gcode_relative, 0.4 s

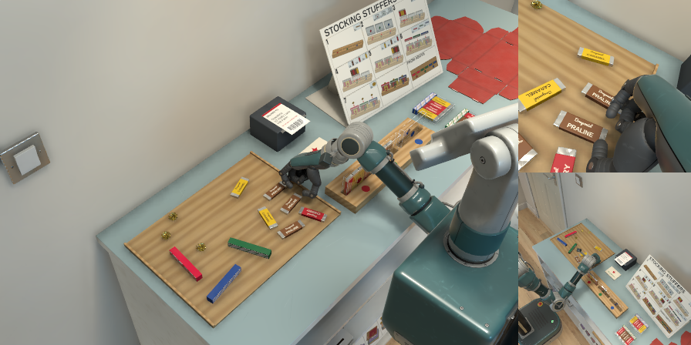R 538 -177 30, -5 34 -94, 99 14 0, 17, tips 17 24 107, 17 69 107, 7 44 74, -10 40 66, -21 39 60. Base. Camera -89 588 1149, 48 -49 -73, -72 -69 -2

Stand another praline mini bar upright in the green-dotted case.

G91 G1 X0.6 Y-0.1 Z-21.7
